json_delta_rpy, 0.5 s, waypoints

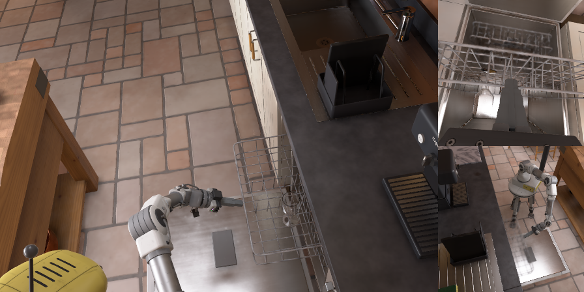R 558 305 73, 63 -52 -57, 64 77 0, 0. Camera -34 -260 1386, 45 47 -76, 61 -78 -12

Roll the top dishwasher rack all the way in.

{"arm": {"position": {"x": 66.0, "y": -66.6, "z": 0.3}, "rotation": {"roll": 0.0, "pitch": 0.0, "yaw": -0.4}}}
